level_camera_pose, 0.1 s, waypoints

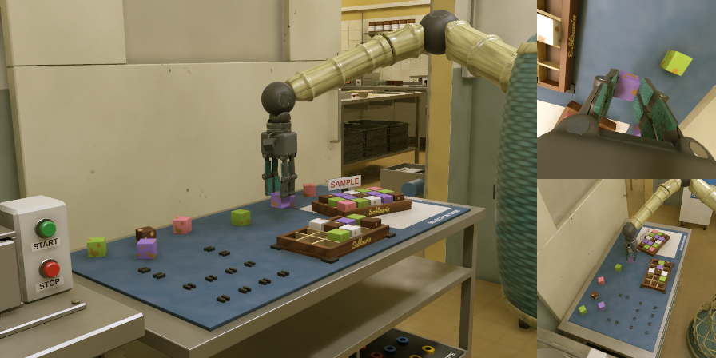R 23 321 1490, 0 100 1, -78 -1 63, 36. Camera 427, 0 19 98, 100 2 0
R506580623500600501422499563036

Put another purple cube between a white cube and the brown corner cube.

R521575610500600500475500597035
